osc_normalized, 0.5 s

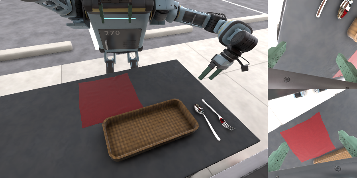R 299 -16 327, 0 0 -100, 0 100 0, 110. L 472 431 102, 4 -42 -91, 39 -83 39, 110. Base. Camera 960 -2 552, -69 8 -72, 9 100 2

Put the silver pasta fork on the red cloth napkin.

[0.000, 0.000, 0.000, 0.000, 0.000, 0.000, -1.00, 0.333, -0.195, -0.112, 0.052, 0.063, -0.070, -1.00, 0.000, 0.000, 0.000]
